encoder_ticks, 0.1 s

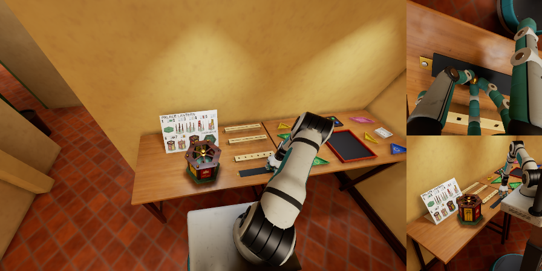R joints 43 67 87 0 26 -99, 467 -373 840, 0 0 -100, 56 83 0, 10, tips 0 -13 146, 100 -33 140, 7 11 146, -8 11 147, -98 -32 141. Torso joints 873. Base. Camera 19 174 1816, 64 -8 -76, -13 -99 0
2533,2815,3037,2050,2340,922,10,0,-13,146,100,-33,140,7,11,146,-8,11,147,-98,-32,141,873,0,0,2048

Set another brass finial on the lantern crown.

2533,2798,3049,2050,2344,922,0,0,3,135,100,-32,141,-1,-1,138,2,-2,138,-96,-31,142,874,0,0,2048
